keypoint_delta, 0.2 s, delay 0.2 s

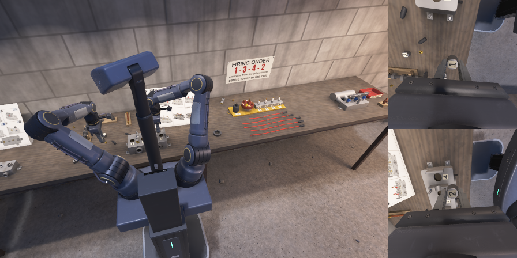R -241 845 928, -1 100 0, 23 0 -97, 29. L -572 845 847, 1 100 -1, 24 -1 -97, 29. Base. Camera 1037, -1 68 73, 100 2 0

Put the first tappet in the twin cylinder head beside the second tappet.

R500500499507499473494499529 L501500500492499527505499472 B557552500
